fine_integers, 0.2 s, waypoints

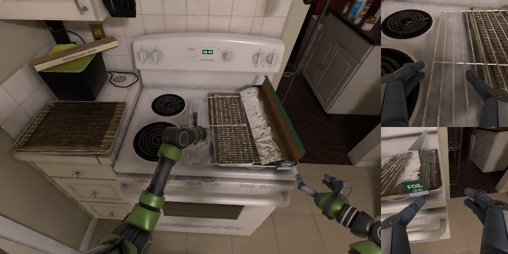R 453 -409 76, 91 -4 -42, -4 -100 0, 76, tips 0 -47 146, 12 46 147, -12 46 147. L 700 12 35, 76 4 -65, 1 -100 -4, 76, tips 0 48 145, 12 -46 147, -12 -46 147. Camera 111 3 702, 67 3 -74, 5 -100 0
45336,-40936,7630,26324,-615,16779,7599,0,-4706,14573,1151,4603,14688,-1152,4603,14688,69975,1188,3517,-28167,57,-12928,7616,0,4766,14529,1151,-4560,14671,-1152,-4560,14671

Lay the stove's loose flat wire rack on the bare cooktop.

45377,-40951,7604,26322,-608,16773,7652,0,-4758,14591,1151,4639,14688,-1152,4640,14688,69953,1204,3289,-28107,112,-12878,7491,0,4716,14536,1151,-4378,14671,-1152,-4377,14671
